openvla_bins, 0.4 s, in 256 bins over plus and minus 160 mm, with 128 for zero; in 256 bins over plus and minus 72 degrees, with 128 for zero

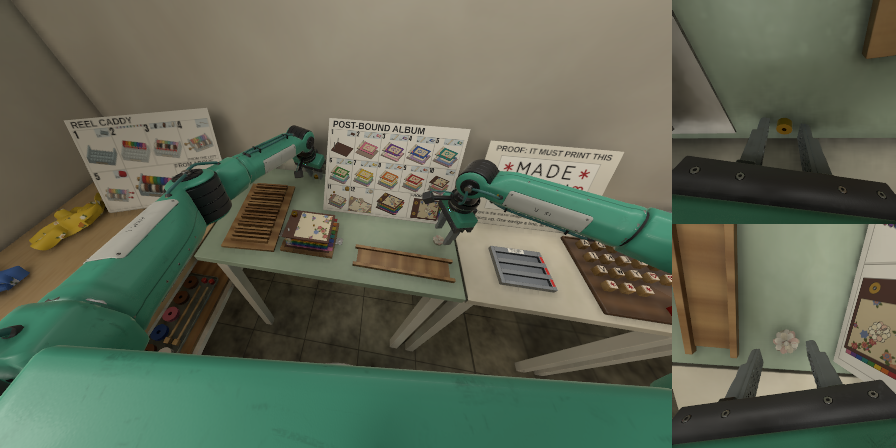R 326 28 679, 0 63 78, -9 -77 63, 52. L -83 -201 912, 16 34 93, -91 -32 27, 34. Camera 1393, 0 -64 -77

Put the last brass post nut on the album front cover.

128 128 128 128 128 128 120 128 128 128 128 128 128 30
